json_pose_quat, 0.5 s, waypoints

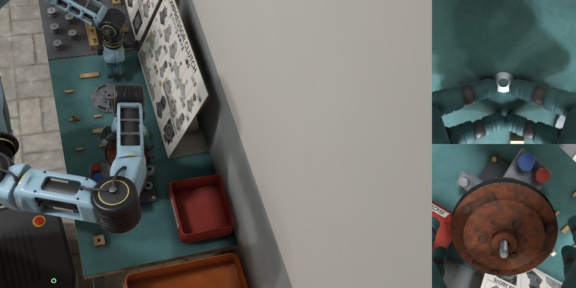R 401 -112 179, 0 0 -100, -51 86 0, 112, tips 19 -74 126, 19 74 126, -19 74 126, -19 -74 126. L 475 309 -6, 0 0 -100, -9 -100 0, 9, tips 19 12 110, 19 -14 110, -19 -6 108, -19 7 108. Base. Camera 135 -960 1553, 30 48 -82, 93 -35 13
{"right": {"position": [0.401, -0.112, 0.179], "rotation": [0.000, -0.263, 0.965, -0.001], "gripper": 0.112, "thumb": [0.019, -0.074, 0.126], "index": [0.019, 0.074, 0.126], "middle": [-0.019, 0.074, 0.126], "ring": [-0.019, -0.074, 0.126]}, "left": {"position": [0.475, 0.309, -0.006], "rotation": [0.001, -0.999, 0.044, 0.001], "gripper": 0.009, "thumb": [0.019, 0.012, 0.110], "index": [0.019, -0.014, 0.110], "middle": [-0.019, -0.006, 0.108], "ring": [-0.019, 0.007, 0.108]}, "base": [0.000, 0.000, 0.000]}

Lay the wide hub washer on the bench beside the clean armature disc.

{"right": {"position": [0.401, -0.112, 0.178], "rotation": [0.000, -0.267, 0.964, -0.001], "gripper": 0.094, "thumb": [0.019, -0.059, 0.132], "index": [0.019, 0.059, 0.131], "middle": [-0.019, 0.058, 0.131], "ring": [-0.019, -0.059, 0.131]}, "left": {"position": [0.475, 0.307, 0.000], "rotation": [0.001, -0.999, 0.046, 0.001], "gripper": 0.021, "thumb": [0.019, 0.020, 0.109], "index": [0.019, -0.022, 0.110], "middle": [-0.019, -0.015, 0.109], "ring": [-0.019, 0.016, 0.108]}}
